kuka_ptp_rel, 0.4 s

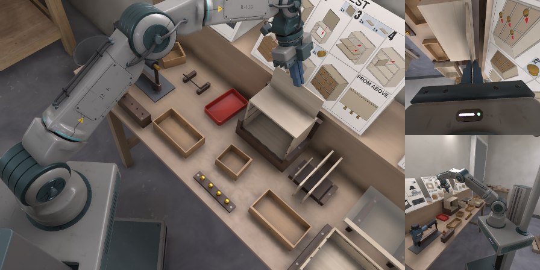R joints 41 55 -27 52 -8 69 81, 394 -614 282, -35 -37 -86, 72 -70 0, 3. Torso joints 603. Base. Camera -240 -341 1030, 51 -2 -86, 4 -100 4

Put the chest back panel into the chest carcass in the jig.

PTP_REL {A1 -0.60, A2 2.95, A3 -0.08, A4 3.58, A5 0.37, A6 -5.76, A7 2.27}
GRIP(0.3)
